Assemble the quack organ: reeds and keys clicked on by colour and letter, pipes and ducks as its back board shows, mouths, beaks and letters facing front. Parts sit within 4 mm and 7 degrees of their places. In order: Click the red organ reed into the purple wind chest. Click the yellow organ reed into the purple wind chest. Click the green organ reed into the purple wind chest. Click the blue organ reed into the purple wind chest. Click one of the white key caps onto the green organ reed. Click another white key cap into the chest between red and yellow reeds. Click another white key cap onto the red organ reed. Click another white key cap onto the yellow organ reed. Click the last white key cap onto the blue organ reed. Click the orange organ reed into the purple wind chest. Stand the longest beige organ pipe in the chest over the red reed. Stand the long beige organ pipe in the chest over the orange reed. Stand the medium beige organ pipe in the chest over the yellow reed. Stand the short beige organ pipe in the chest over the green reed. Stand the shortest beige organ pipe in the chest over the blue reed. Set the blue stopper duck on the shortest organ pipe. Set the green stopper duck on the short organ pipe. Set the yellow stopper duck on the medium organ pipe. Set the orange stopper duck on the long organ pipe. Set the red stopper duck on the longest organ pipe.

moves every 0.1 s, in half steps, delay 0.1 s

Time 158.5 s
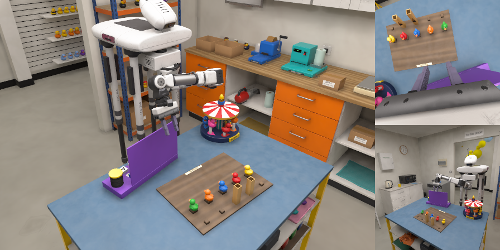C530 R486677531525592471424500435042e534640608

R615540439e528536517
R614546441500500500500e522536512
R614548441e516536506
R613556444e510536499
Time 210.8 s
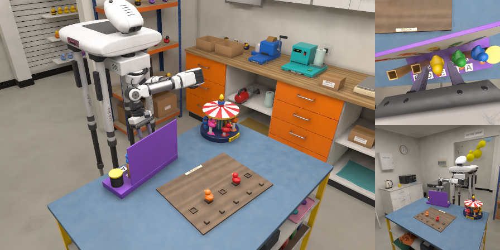C530 R449696553522596481437499423046e509643617

R545402468500506500500e496470520
R575424449500506500500
R595458432500508500507
R607490425500508500500
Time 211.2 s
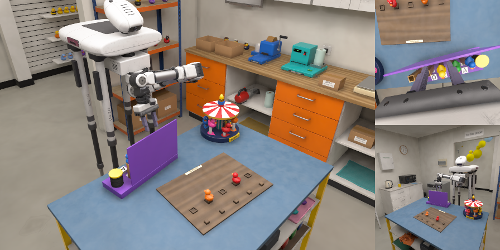C530 R460678545521596481434499425046e508637621

R608516420499508498500e509530495
R606536421499508498500e507532489
R603550424499510498500e506536484
R599560425499510498500e506542477
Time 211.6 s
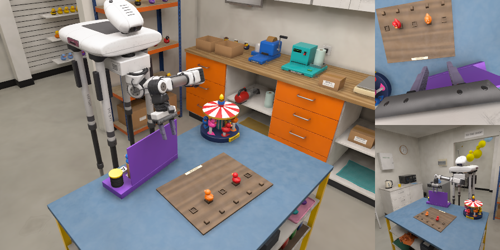C530 R482682529519596480429499429046e510643620

R595570426499508498500e502544472
R590578430498508499500e501548468
R585586433498508499500e499554467
R581590434498508499500e496556464
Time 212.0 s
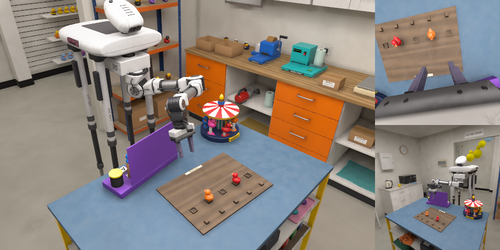C530 R501696515518596478425499434053e511652614

R574598439499508498500e491554461
R568606442e487558456
R556600450e485556463
R539584461e489542470
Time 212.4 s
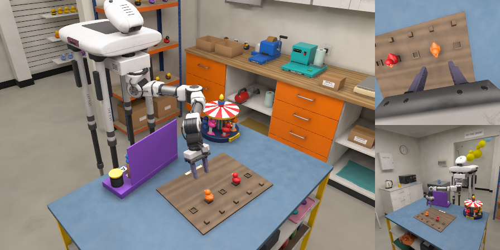C530 R516716502517596478423499437053e509663606

R524558476
R511530486
R505512494
hold
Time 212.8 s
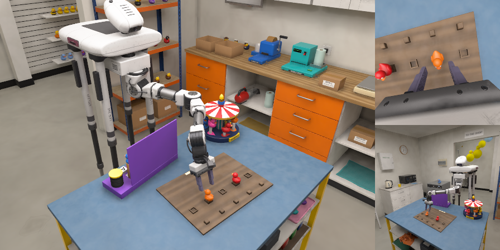C530 R520726498518596477423499437053e506670601

R500502500
hold
hold
R504530493
R511558486
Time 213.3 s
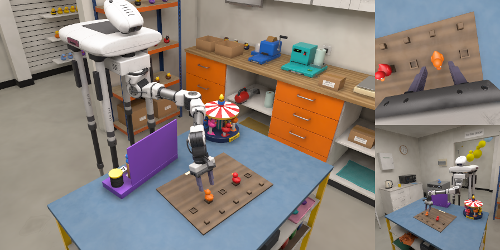C530 R521727498518596477423499437053e506670601

R510564485501502502500
R509546489500502500477
R505526494
R501512498
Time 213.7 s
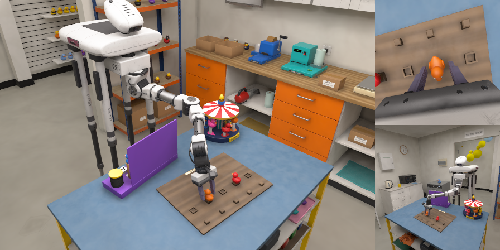C530 R523738495517596477422499437053e504676598

hold
hold
R500500500
R500500500500500500494
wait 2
R500490500
R500476500e502480499
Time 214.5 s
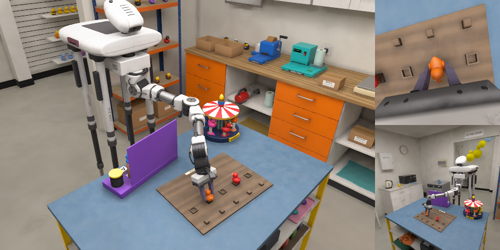C530 R523739495517596477422499437036e504677597

R497448503e505464503
R490420507500498500500
R476394518
R461382530501496502500
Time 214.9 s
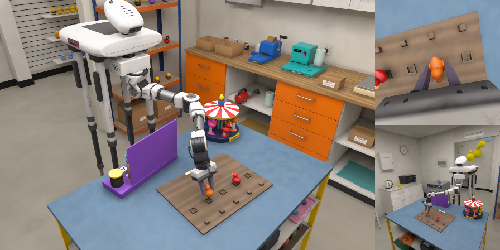C530 R522729495518596477422499437036e505671598

R448384542501494502500e516434539
R436392550500494500500
R428400559500494500500
R423408564501492502500
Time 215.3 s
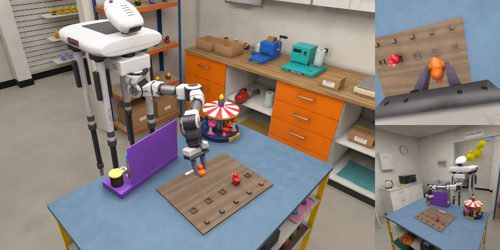C530 R512705503519596477424499434036e508659606

R421416571502492501500e506446542
R418422576502492501500
R414430582501492502500
R413438586501492502500e502458543
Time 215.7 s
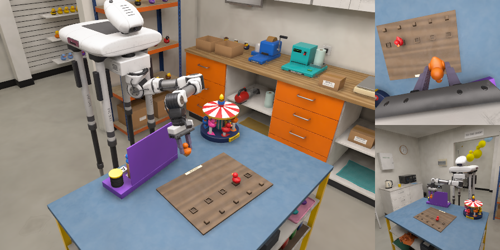C530 R496687518520596479428499431036e510648615

R412446591502492501500e500458542
R411454595502492501500e499462540
R413468601501492502500e499470540
R414482605501492502500e500474542
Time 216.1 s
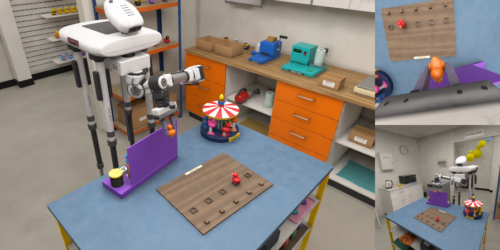C530 R478676536521596480432499427036e510640623

R418504605502492501500
R428530603502494501500
R451568581
R475594555501498502500
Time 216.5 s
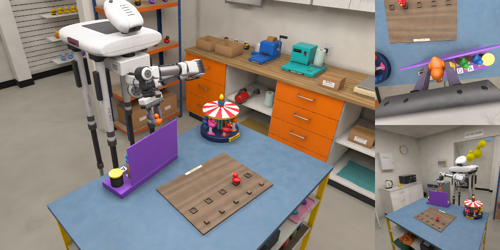C530 R462676558522596481436500423036e511637632

R495596526e515536516
R507578508
R508548500
R503522497500500500500
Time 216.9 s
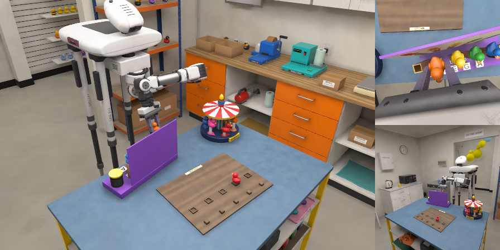C530 R460694565522596481437499423036e514644635

R501508498
R500502500
hold
hold
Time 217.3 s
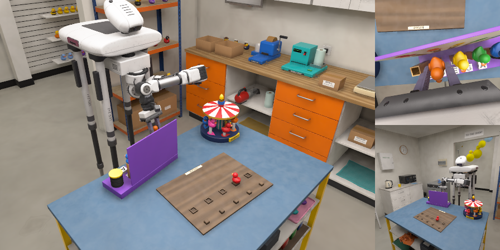C530 R460697565522596481437499423036e514645635

R500508500
R500516500
R500520500
R500520500
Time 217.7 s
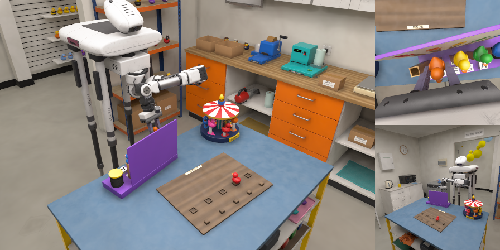C530 R460699565522596481437499423036e515646635

R499516498
R499510498
R500504500
hold
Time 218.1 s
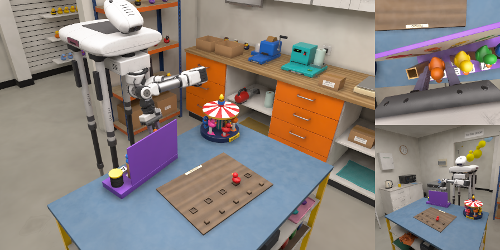C530 R460702565522596481437499423036e515648635

hold
hold
R500500500500500500510
hold
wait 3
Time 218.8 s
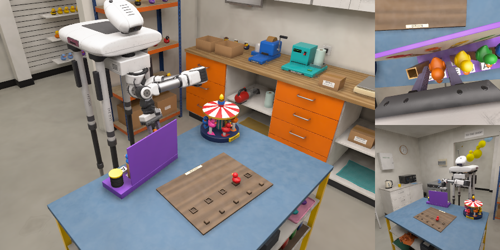C530 R460702565522596481437499423046e515648635

hold
R500496500
R500486500
R500466500
R498440501
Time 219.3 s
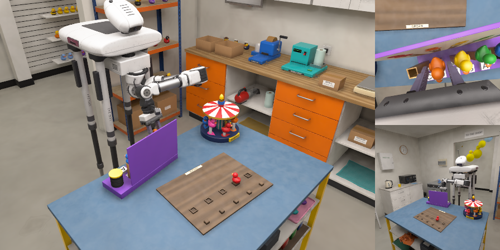C530 R460700565522596481437499423046e515647635

R503418497e490464507
R511408495500502500500e488462510
R535418485501504502500e495480518
R569442471501504502500e502502522
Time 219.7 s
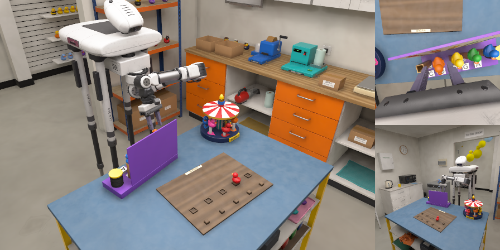C530 R461685564522596481436499423046e513641636

R599474460502506501500e509522524
R616502455502508501500e512534519
R622524454502508501507e513540515
R621538452502508501500e512544507
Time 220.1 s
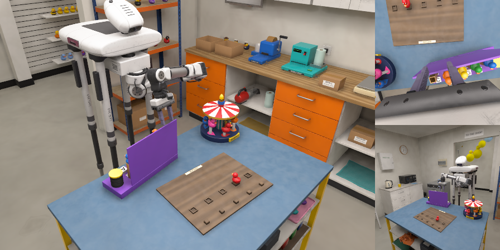C530 R479678557519596481433499426046e514644641

R619546452502508501500e510544499
R617552453501508502500e508542493
R616556455501508502500e507540488
R614558456502508499500e505536482
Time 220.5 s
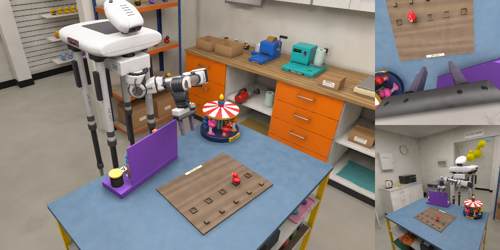C530 R503687547516597482429499430053e517653641

R612564455502508499500e503534474
R610568455502508499500
R608572456502508501500
R606574456501508502500
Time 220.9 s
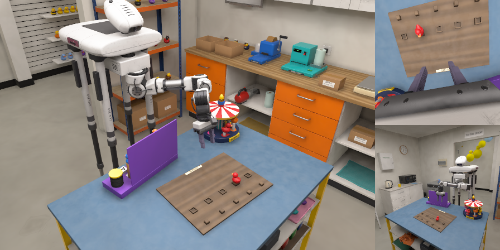C530 R526699538514598483425499434053e517660635

R602578457500506500500e493534448
R599584460e489534443
R582582465499502498500e488532445
R557574475
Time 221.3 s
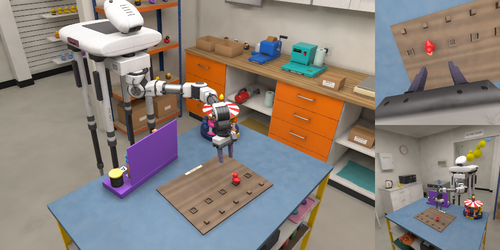C530 R547715529511598484422498437053e516668624

R533552484
R514530492
R503514497
hold
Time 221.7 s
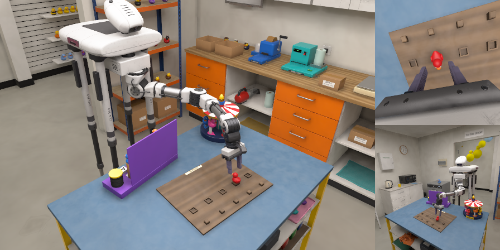C530 R556726526511598483422498438053e514673618

R499500498
hold
hold
R505530494
